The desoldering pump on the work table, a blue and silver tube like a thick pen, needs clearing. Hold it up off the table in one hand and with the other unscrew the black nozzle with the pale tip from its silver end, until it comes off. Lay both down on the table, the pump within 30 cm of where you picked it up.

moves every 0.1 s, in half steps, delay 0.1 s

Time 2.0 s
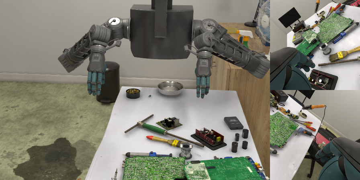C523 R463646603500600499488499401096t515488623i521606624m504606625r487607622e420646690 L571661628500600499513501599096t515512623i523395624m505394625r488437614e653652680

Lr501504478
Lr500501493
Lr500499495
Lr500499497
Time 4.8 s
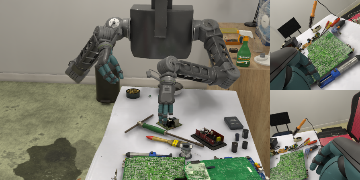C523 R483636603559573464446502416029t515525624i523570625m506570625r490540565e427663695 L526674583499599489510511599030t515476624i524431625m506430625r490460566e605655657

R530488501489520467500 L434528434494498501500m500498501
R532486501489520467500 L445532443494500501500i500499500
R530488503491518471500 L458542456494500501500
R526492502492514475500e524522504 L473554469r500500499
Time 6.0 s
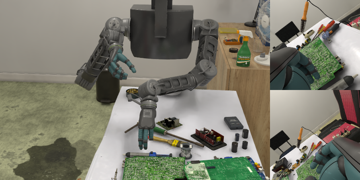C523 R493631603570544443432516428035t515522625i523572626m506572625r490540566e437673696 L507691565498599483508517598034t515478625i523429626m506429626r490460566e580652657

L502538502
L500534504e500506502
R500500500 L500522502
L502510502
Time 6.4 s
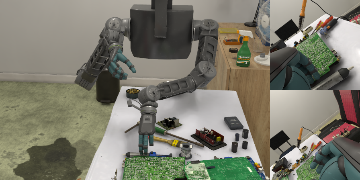C523 R493631603570544443432516428035t515522625i523572626m506572625r490540566e437673696 L508698566499599483508517598034t515478625i523429626m506429626r490460566e580654658

L501504508500502500500
L501502514500504500500
L502500522500510500500
L501500528500514500500
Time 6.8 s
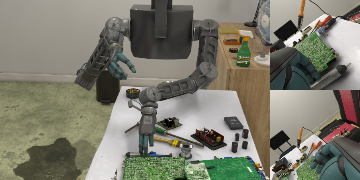C523 R493631603570544444432516428035t515522625i523572626m506572625r490540566e437673696 L508699568498599483510517598034t515478625i523429626m506429626r490460566e582655658

L503500528500516500500
L502500522500514500500
L501500512
L500500504
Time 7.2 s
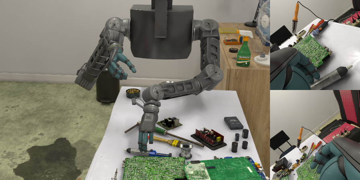C523 R493631603570544444432516428035t515522625i523572626m506572625r490540566e437673696 L508699573497598483519517597034t515478625i523429626m506429626r490460566e588659659

hold
hold
hold
hold
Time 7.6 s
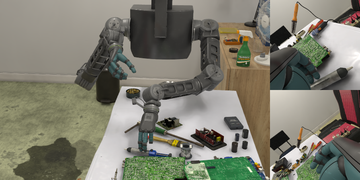C523 R493631603570544443432516428035t515522625i523572626m506572625r490540566e437673696 L508699573497599483520517597034t515478625i523429626m506429626r490460566e589659659

L501500484504506500500
L507500470506512499500
L529500466508514499500
L548502474508514499500
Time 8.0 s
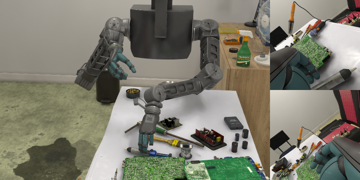C523 R493631603570544443432516428035t515522625i523572626m506572625r490540566e437673696 L509699569497599486525514596034t515478625i523429626m506429626r490460566e588657658

L546508484
L527514494
hold
hold
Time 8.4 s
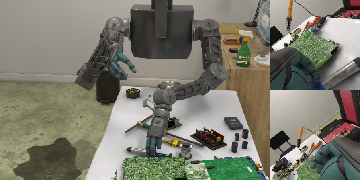C523 R493631603570544444432516428035t515522625i523572626m506572625r490540566e437673696 L517701567496599489530511595033t515478625i523429626m506430625r490460566e592657658

Lm500498500
L502502498t500493500i500507500m500505500
Lt500495499i500504499m500501499
Lt501482496i499509498m500508498r500500498
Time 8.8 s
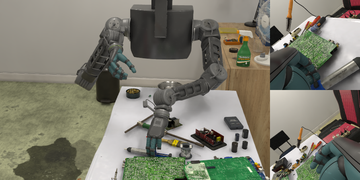C523 R493631603570544443432516428035t515522625i523572626m506572625r490540566e437673696 L517701567496599489529512595027t515475625i523432626m506432625r490460566e593657658

Lt503469488i498515495m500515494r500500497
Lt504466485i498517494m499517493r500500497
Li498518494m499517493r500500497
Lt504467485i498518494m499517493r500500497
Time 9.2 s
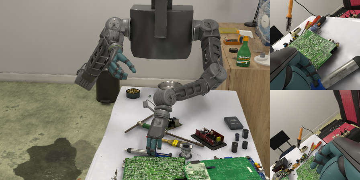C523 R493631603570544443432516428035t515522625i523572626m506572625r490540566e437673696 L517701567496599489529511595019t516469623i523435625m506435624r490460563e593657658

Li498519494m500518493
Lt504466483i498519493r500499497
L500498502t504465483i498520493m499518492
R502502498502502498500 L500488502t504464482r500499497
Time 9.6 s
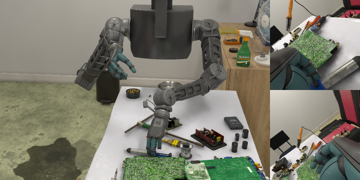C523 R493631603570544443432516428035t515522625i523572626m506572625r490540566e437673696 L517701567496599489529511595019t516469624i523435625m507435625r490459559e593657658

R507504495504502496500 L502472502t504463481i498520492m498519491
R513508489509506493500 L504442504502502502500m499519491r500499498
R519510486513508489500 L509418507502504504500e527474486
R524512484517510485500 L519402508505510510500
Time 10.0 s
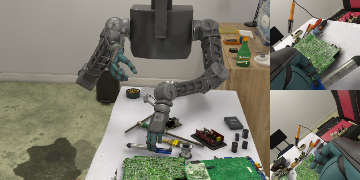C523 R495632601570544443431522431035t515522625i523572626m506572625r490540566e439673695 L517693568495599490530511595018t516469624i523435625m505435624r490458556e594656657

R524514482520512484500 L530402507509514517500
R524514482520514484500 L536408505510520523500
R524514480519514486500 L538420505510522527500
R522514480519512486500 L540430504509524529500
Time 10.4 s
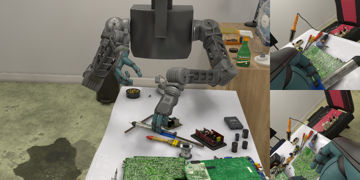C523 R500634598570544443429538441035t515522625i523572626m506572625r490540566e446673690 L523674569482598496539511591018t516469624i523435625m505435624r490458556e603651655

R522516482520512484500 L540434504511524529500t503464482r500499499
R522512484517512485500e518484480 L538434501512522527500
R520512484515510487500e500476480 L536436501512522527500
R513508487513508491500e491478485 L528450500508518521500
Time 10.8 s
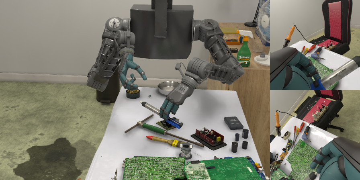C523 R505637594570544443429553453035t515522625i523572626m506572625r490540566e453671685 L530660571463593508551513585018t516469624i523435625m505435624r490457555e611650655

R507506493509504495500e493484491 L520466502507512515500
R504502498504502496500e494492495 L510482501503506508500
L504494500
hold
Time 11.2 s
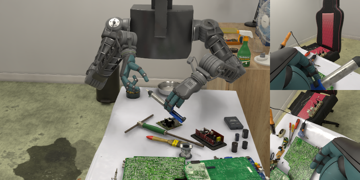C523 R506638593570544444430558458035t515522625i523572626m506572625r490540566e452667683 L533653571455588514556516581018t515469624i523435625m505435624r490457555e613648655

hold
R507506491t500502500i500498500m500499500
R516514483498498498500t500511498i500495499m500495499r500500499
R526522476498496496500t500504500i500496500m500496500r501500500e502498498
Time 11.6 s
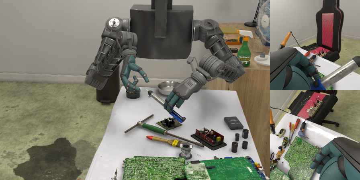C523 R507639591570544444430558458034t515523625i523571626m506571625r490540566e452667683 L533653571455588514556516581018t515469624i523435625m505435624r490457555e613648655

R531526473t501512497i500493498m500494498r500500499e494490495
R526522474t500498500i500501500m501500500r500500501e499488492
R522514480t500496500i500501500m500501500e507494495
R513508491m500502501
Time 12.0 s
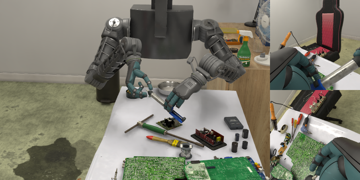C523 R512644586572542445432559457021t516531623i523567625m506567624r490540566e452666682 L533653571455588514556516581018t515469624i523435625m505435624r490457555e613648655

R506502497t500497501
Rr500500499
Rt500505500i500495500m500495500
Rt500503500i500498500m500499500
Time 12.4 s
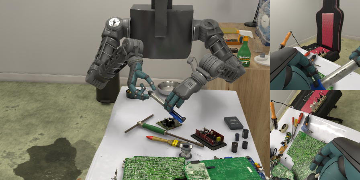C523 R514644586572542444432559457027t515526624i523568625m506568625r490540566e453665681 L533653571455588514556516581018t515469624i523435625m505435624r490457555e613648655

Rt501517495i499493498m500493497r500500498
Rt500503500i500496500m500495500r500500501
Rt500501501i500498501m500497501r500500501
Rt500504499i500499500m500498499r500500501
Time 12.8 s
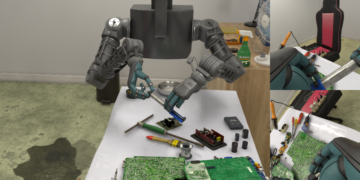C523 R514644586572542444432559457015t515533623i523562625m506563625r490540566e453665681 L533653571455588514556516581018t515469624i523435625m505435624r490457555e613648655

Rt502523491i499492497m500492496r500500497
Rt504533484i498486494m499487493
R500500500498498500500m499486493r500500497
R500500500487492509500t503531485i498485494m499482492r500500497
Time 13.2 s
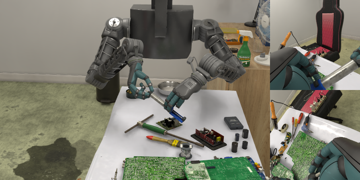C523 R514644586572542445432559457011t516536622i523561624m506563624r490540563e453665681 L533653571455588514556516581018t515469624i523435625m505435624r490457555e613648655

R498502500472484520500i498484494r500500497
R498502500459476532500t503532484i497483494m500481491r500500497 Lt502464482
R498502500446470541500t503534482i497483493m500480491r500501497
R500500500433462550500e430510542
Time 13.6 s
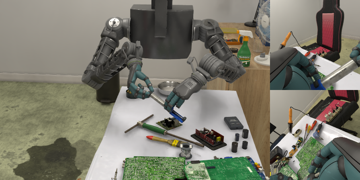C523 R513644586572542445431536437010t519536623i524560625m507562624r490540560e448667684 L533653571455588514556516581018t515469624i523435625m505436624r490457555e613648655

R500502500425456558500t500534482m497481491r500501497
R498502500418452561500t500533483i496486494m495482490r500501498
R500500500418452563500t501530485i496488495m496482491e430482540
R500502498418452563500t501528487i497489496m500484492r500501499
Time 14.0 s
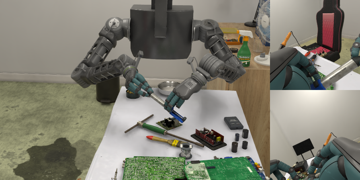C523 R513644586572542444453470417008t517537623i524559624m504562625r490542557e434668693 L533653571455588514556516581018t516469624i523435625m505436624r490457555e613648655

R498502496418452563500r500501499
R498502496418450561500m501484492
R498500496418452561500
R498500496418452563500t500527487
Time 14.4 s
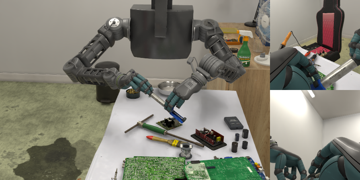C523 R513644586572542445505417444009t517537623i523559624m506562625r490543556e424661696 L533654571455588514556515581018t515469624i523435625m505436624r490457555e613648655

R498500496418452563500i498489496
R501498494418452563500t499526487i498490496e524460452
R501498494418452563500t499525488m499484492
R503498494418452565500
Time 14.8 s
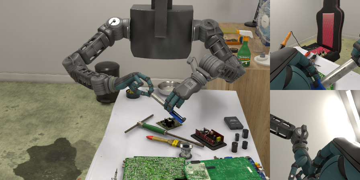C523 R513645586572541444553416506009t517537623i523559624m506562625r490543556e424653690 L533653571455588514556515581018t515469624i523435625m505436624r490457555e613648655

R501496494418452565500
R501496494418452563500t499527488i498489497m500482492
R503496494418454563500
R504496496418454565500
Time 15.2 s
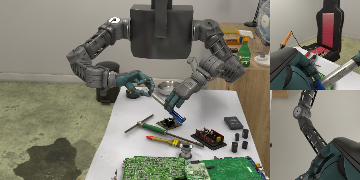C523 R513645586573541445568466565008t516537623i523559624m505562625r490543556e432642679 L533653571455588514556516581018t515469624i523435625m505436624r490457555e613648655

R504496496418454565500i498488496m500481491
R504494496418454565500t499525489i498490497m500483492
R504494496418454565500t498522490i498492497m501484492
R506494497418452565500t498520492i499494498m501485493
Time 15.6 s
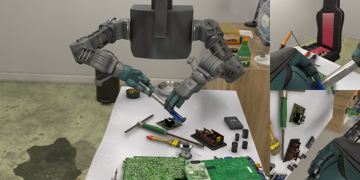C523 R512645586572542445542538583008t516537623i524558625m504562625r490543556e437629673 L533653571455588514556516581018t514469624i523435625m505436624r490457555e613648655

R506496497416452563500t498518493i499495498m501486494
R506496499416452563500t498517493m500487494
R506496499416452563500t498516494i499497499
R506496499416454563500m500488494
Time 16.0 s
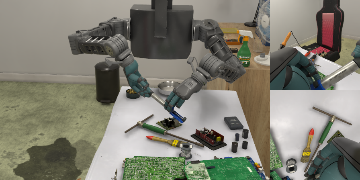C523 R512645586572542445488586550009t515536624i524558625m506562626r490543556e435619674 L533653571455588514556515581018t514469624i523436625m505436624r490457555e613648655

R508496499416452563500t499518494m500486494e472464520
R508496501416452563500t499519493i499496499
R506496501416452563500
R506498501418452561500t500519493
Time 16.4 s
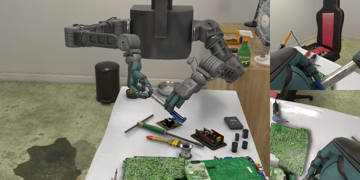C523 R513644586572542445442580486009t514536624i524557625m507563626r490543556e429613678 L533654571456588514556515581018t514469624i523435625m505436624r490457555e613648655

R506498501420454559500t500516494i499499499m499487494
R506500501433460550500t500510497i500501501m499490496r500500501
R506500503451470536500t500506498i500502500m499494497
R506500501472484518500t500502499i500499500m500498499
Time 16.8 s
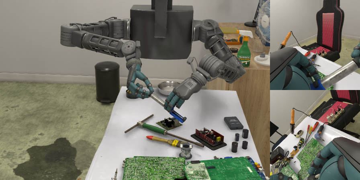C523 R513644586572543445431533436010t514535624i524558625m507563626r490543556e424612682 L533654571456588514556515581018t514469624i523435625m505436624r490457555e613648655

R506500499490494505500t499500500i500500499m501501500r500500499
Rt500498500i500502500m501503500r500500499
Rt500496500i500505500m500505500
Rt501491500i500510501m500508500r500498504
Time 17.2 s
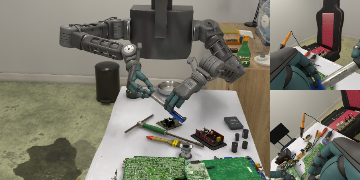C523 R513644586572542445432524430015t514532624i524559625m507565626r490543556e422613683 L533653571456588514556515581018t514469624i523435625m505436624r490457555e613648655

Rt501491500m499504500r500497506
Rt501495500m499500500r500497507
Rt500499500i500501500r500499506
Rt500501500
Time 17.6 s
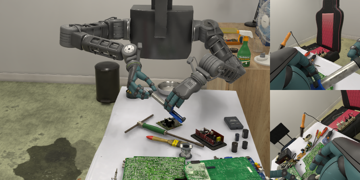C523 R513644586572542445433525430030t515524624i524568625m506569626r490540562e423613682 L533653571455588514556516581018t514469624i523436625m505435624r490457555e613648655

Rr500501503 Lm500520490
hold
hold
R500500500515510487500t500495500i500505500m500505499
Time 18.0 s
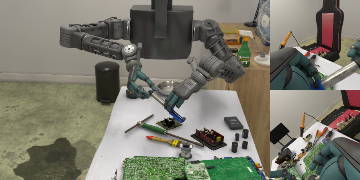C523 R513644586572542445433525431028t515525624i524568625m506569626r490540566e423613682 L533653571455588514556516581018t514469624i523436624m506435624r490457555e613648655

R498498500535520473500
R498498498558534457500t500496500m500504500
R498498496573542444500e528488480
R502500498582546439500
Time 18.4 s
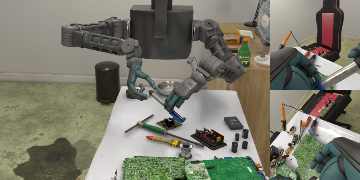C523 R513644586572541444432557455038t515520624i524573625m506573625r490540566e425612681 L533653571455588514556516581018t514469624i523436624m506435624r490457555e613648655

R500498498584548437500
R500500500584548437500
R500500500582546435500
R500502500582546435500
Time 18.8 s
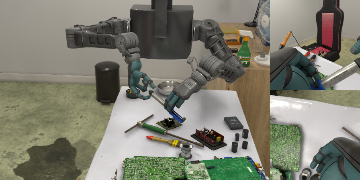C523 R513644585572542444463591520038t515520624i524573625m506574625r490540566e431613676 L533653571455588514556516581018t514469624i523436624m506435624r490457555e613648655

R500502500584546437500
R500500500584546437500 Lt505463483
R500500500582548435500
R498502500582548435500
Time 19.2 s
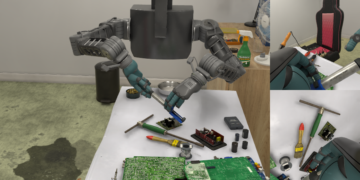C523 R513644585572542445517566573038t515520624i524573625m506574625r490540566e437620673 L533653571455588514556516581018t514469624i523436624m506436624r490457555e613648655

R500502500582548437500
R500502500582546437500
R498502500582548437500
R498502500582548435500
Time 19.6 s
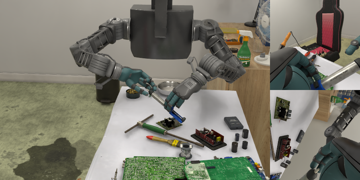C523 R513644585572542445561500579038t515520624i524573625m506574625r490540566e437631673 L533653571455588514556516581019t514470624i523436624m506436624r490457555e613648655

R500502502578546437500t500501500
R500502502565538448500t501508499i500497500m500496499r500500499
R500500502548528462500t500503500m500497500r500499500
R500498500526516480500t501510498i499495499m500495498r500500499 Lt505462482m499519491
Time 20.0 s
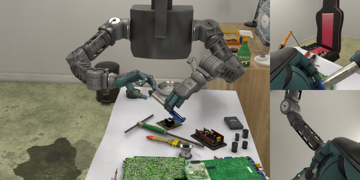C523 R513645586572542445568440543032t515524624i524572625m506572625r490540566e431644681 L533653571455588514556516581019t514470624i523436624m506436624r490457555e613648655

Rt500498500i500499500m500501500r500500501
Rm500500501
Rt499495501m500501501
R502502502498500500500t500501501i500497500m500496500
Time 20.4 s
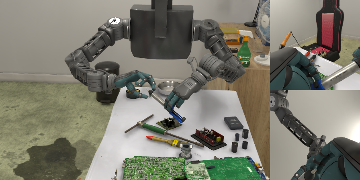C523 R513644585572542445566434536031t515524624i524570625m506571625r490540566e429647683 L533653571455588514556516581019t514470624i523436624m506436624r490457555e613648655

R503504506496504500500t500509498i499495499m500496498r500500499
R507506511496506498500t500503500i500498500m500497500
R505504509496504500500t501511498i500495499m500495499r500500498
R504502504498502500500t500497501i501502501m500502501r500500501
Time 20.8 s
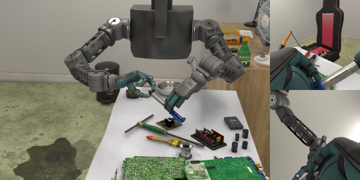C523 R514645587571540442566434535023t515529623i523566625m506567625r490540566e428648684 L533653571455588514556516581019t515470624i523436624m506436624r490457555e613648655

R500500500t501509498i500495499m500496499r500500499
Rt499495501i500497501m500497501r500500501
Ri500496500
Ri500502500m500496500 Lt506462481
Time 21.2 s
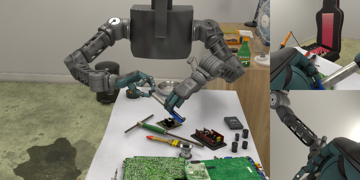C523 R514645587571540441566434535017t515531623i524563625m506563625r490540566e427649685 L533653571455588514556516581019t515470624i523436624m506436624r490457555e613648655

Rt501514497i499494498m500494498r500500499
Rt503531489i498486495m499488494r500500497
Rt504535484i497483493m499486492
R500500500498498502500t503528488i498485495r500500497
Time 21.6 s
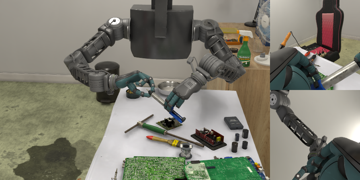C523 R514645587571540441567434535012t515534623i524561625m506560625r490540564e427649685 L533653571455588514556516581019t515470624i524436624m506436624r490457555e613648655

R500498500483490515500t502522491i498487496m500488494r500500497
R500498500463480531500t502520492i498488496m500488495
R500496498444468547500t502518494i498490497m500490496r500500497
R500498498431460558500t501515495i498492497m500492496
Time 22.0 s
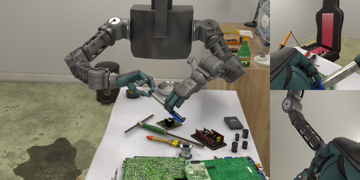C523 R514645587570540441570452552011t515534623i524560625m505560624r490540561e429646683 L533653571455588514556516581019t515470624i524436624m506436624r490457555e613648655

R502498498426458562500t501513496i499493498m501493497r500501497e525430464
R502498500426458564500t501511496i499494498m501494497
R502498500424458563500r500501498
R500500500424458563500t501510497i499495498m500495498r500501498
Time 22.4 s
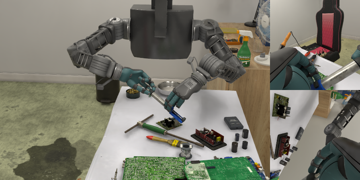C523 R514645587571539441557518580013t515533624i524560625m506560624r490541558e434633676 L533653571455588514556516581019t515470624i524436624m506436624r490457555e613648655

R502500500426458564500t501512497
R502498502426458564500t501514496i498494498m499494498r500501499
R502498500424458563500t501518494i498492498m499492497
R502500500424458563500t501519493i498491497m500491496
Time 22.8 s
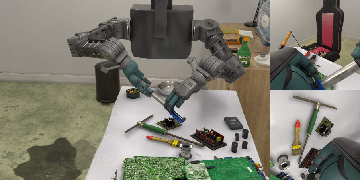C523 R514645587571540441512575565013t515533624i524560625m506560625r490542556e434623674 L533653571455588514556516581019t515470624i524436624m506436624r490457555e613648655

R502500502424458563500t501521492i498489496m500490495
R502500502424458562500t501520493
R500498502424458562500t501519493i498490497m500491496
R500498502426458564500e478468518
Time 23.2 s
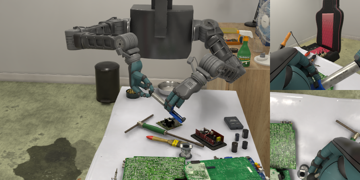C523 R514645587571539441460591513012t515533624i523560625m506560625r490543556e431615676 L533653571455588514556516581019t515470624i524436624m506436624r490457555e613648655

R500500502424458563500t501518494i499491497m500492496
R500500502426458560500t501516494i499492497
R498500504433464554500t501515495m499492496
R498498504444470545500t501514496i498493498m499493497
